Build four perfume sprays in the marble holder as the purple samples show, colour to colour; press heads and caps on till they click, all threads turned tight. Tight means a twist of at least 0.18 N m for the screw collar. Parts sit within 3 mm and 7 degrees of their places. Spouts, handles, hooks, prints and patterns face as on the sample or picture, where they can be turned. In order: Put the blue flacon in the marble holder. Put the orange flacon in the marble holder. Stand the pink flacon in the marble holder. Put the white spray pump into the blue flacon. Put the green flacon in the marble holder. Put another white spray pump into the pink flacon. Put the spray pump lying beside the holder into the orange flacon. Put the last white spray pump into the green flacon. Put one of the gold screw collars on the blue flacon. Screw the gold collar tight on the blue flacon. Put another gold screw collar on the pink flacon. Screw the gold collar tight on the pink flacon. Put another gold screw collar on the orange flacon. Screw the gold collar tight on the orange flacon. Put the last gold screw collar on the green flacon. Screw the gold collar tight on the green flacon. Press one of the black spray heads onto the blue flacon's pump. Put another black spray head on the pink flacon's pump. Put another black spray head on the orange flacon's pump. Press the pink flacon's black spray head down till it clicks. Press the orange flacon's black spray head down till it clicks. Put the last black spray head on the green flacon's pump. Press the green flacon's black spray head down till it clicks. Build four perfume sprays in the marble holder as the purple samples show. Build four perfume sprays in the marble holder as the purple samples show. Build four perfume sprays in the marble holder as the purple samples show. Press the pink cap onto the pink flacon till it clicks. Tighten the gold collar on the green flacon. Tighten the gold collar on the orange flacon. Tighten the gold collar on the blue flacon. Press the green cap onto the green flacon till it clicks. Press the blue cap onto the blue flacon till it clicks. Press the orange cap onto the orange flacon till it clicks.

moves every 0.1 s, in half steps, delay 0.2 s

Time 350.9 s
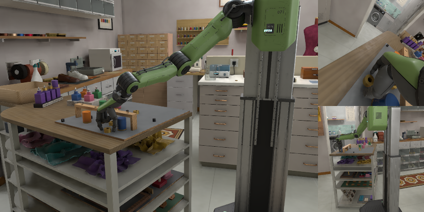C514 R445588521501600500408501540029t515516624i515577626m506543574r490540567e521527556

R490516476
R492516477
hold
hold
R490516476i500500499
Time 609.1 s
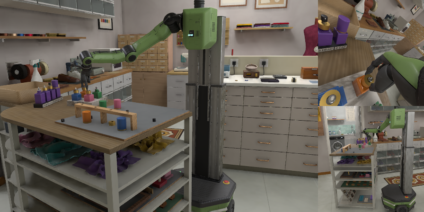C514 R379571680500600500467500595005t503533624i528561626m506545570r490542561e450519695

Rt512511496i494489496
Rt511512496i495488496
Rt510514496
Rt504499500i497502500
Rt502497500i499505500
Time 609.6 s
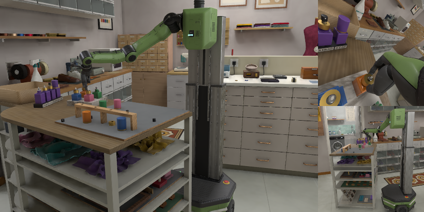C514 R379571680500600500467500594012t511528624i518564626m506545570r490542561e450519695

Rt501495500i499506500
Rt498496500i502504500
Rt491499500i508500500
Rt486504500i514496500
Rt485508500i514492500
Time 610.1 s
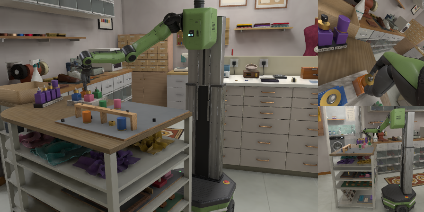C514 R379571680500600500467500595020t514523624i516570626m506545570r490542561e450519695

Rt492509500i508492500
Rt501511499i500490498
Rt509513499i494487497
Rt510513498i492487496
Rt511507499i493490497
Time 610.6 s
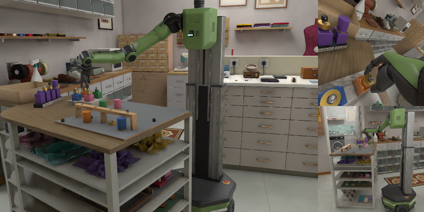C514 R379571680500600500467501595005t498533624i532560626m506545570r490542561e450519695

Rt511507499
Rt512507499i493490496
R501500498t512509498i493490496
Rt513510497i493490496
Rt512511496i494489495
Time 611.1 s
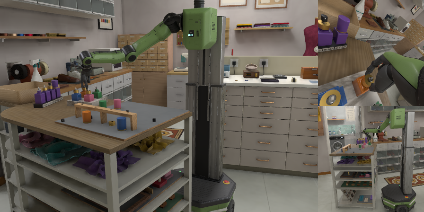C514 R379571680500600500467500595006t503532624i527561626m506545570r490542561e450519695

Rt512512496i495489496
Ri495488496
Rt508514496
Rt502498500i498503500
Rt500495499i500505500
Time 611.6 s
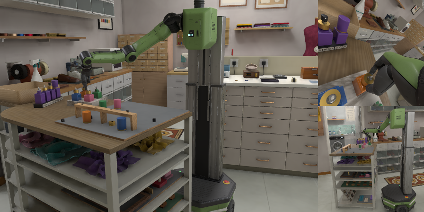C514 R379571680500600500467500594012t513528624i517564626m506545570r490542561e450519695

Rt499495500i501505500
R500502500t494497500i506502500
Rt488502500i512498500
Rt484507500i514494500
Rt488509500i510492500
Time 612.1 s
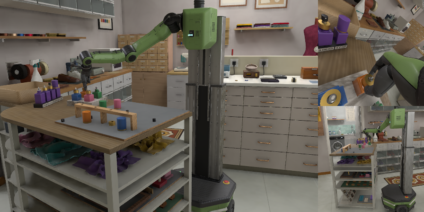C514 R379572680500600500467501595020t513523624i517570626m506545570r490542561e450519695

Rt497509499i503491499
Rt507512499i496489498
Rt511513498i493486496
Rt512508500i494489497
Ri493490496
